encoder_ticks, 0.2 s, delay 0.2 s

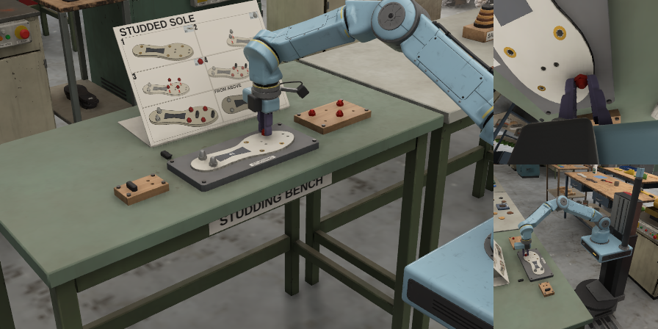R joints 8 60 36 63 -56 78 -79, 715 90 919, 0 0 -100, 99 -12 0, 16. Torso joints 527. Base. Camera -480 1065 1608, 71 -54 -45, -62 -79 -3
2138,2736,2454,2760,1413,2940,1150,16,527,0,0,2048

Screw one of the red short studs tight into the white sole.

2090,2723,2357,2742,1510,2922,1662,0,527,0,0,2048
